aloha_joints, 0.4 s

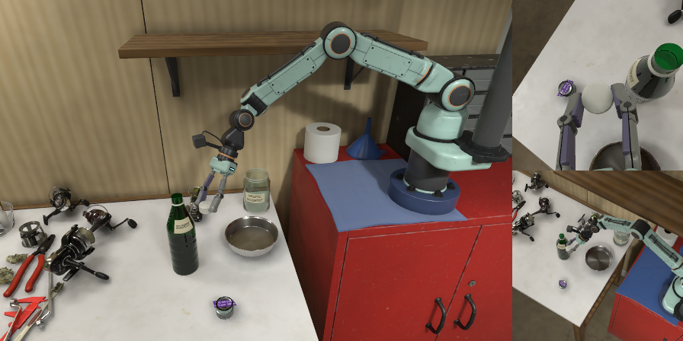R joints 6 62 -4 74 -33 15 -34, 561 49 222, 44 43 -79, 69 -72 0, 30. Camera 544 698 661, -12 -86 -49, -99 14 0
[0.103, 1.084, -0.066, 1.290, -0.578, 0.257, -0.589, 0.33]

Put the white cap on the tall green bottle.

[0.234, 1.386, 0.148, 0.498, -0.678, 0.826, -0.530, 0.01]
